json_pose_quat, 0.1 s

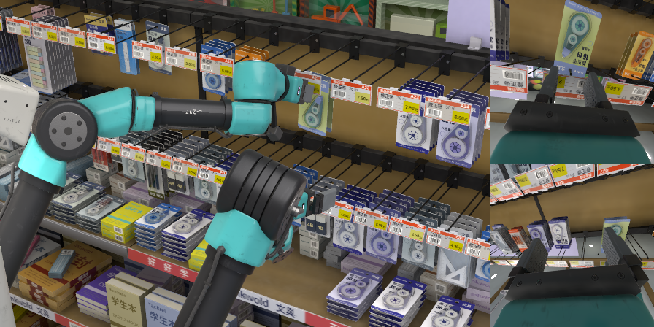R 692 -116 361, 98 -12 -17, 12 99 1, 94. L 798 -15 531, 90 4 -43, -4 100 0, 45. Camera -614 -926 1187, 72 54 -44, 59 -81 -3
{"right": {"position": [0.692, -0.116, 0.361], "rotation": [0.644, 0.049, 0.762, -0.037], "gripper": 0.094}, "left": {"position": [0.798, -0.015, 0.531], "rotation": [0.536, -0.018, 0.844, 0.014], "gripper": 0.045}}

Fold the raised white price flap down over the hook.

{"left": {"position": [0.782, -0.015, 0.533], "gripper": 0.056}}
